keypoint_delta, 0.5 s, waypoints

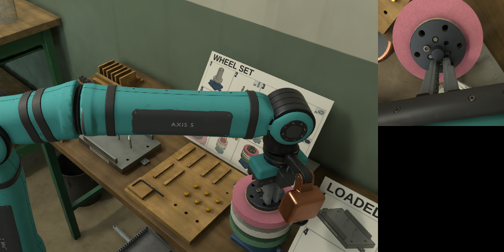R 182 637 545, 1 100 0, 95 0 32, 9. Base. Camera 1644, 0 62 78, 100 0 0

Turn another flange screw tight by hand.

R497500500483500518513500482 B500500500
